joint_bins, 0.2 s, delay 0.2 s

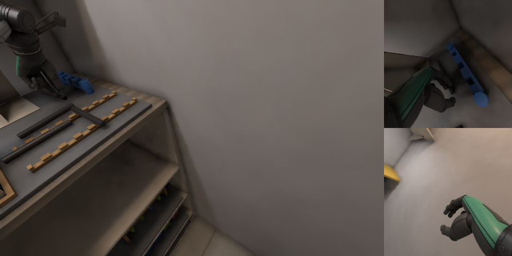R joints 167 30 -48 73 -93 98 -149, 359 -101 574, 56 31 -77, 67 37 64, 27, tips 15 26 124, 24 68 125, 6 68 125, -10 40 67, -21 39 59. L joints 105 76 -62 71 53 -101 65, 532 638 43, -2 -14 -99, -17 -97 14, 28, tips 15 -25 124, 24 -69 126, 6 -68 125, -10 -40 66, -22 -39 60. Torso joints 96. Base. Head 22 23. Camera 236 35 264, 67 35 -65, 36 -93 -13

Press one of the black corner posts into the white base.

128 128 128 128 128 128 128 70 128 128 128 128 128 128 128 128 128 128 128 128 128 128 128 125 132 129 143 132 123 138 75 128 128 128 127 128 127 128 128 128 128 128 128 128 128 128 128 128 128 128 128 128
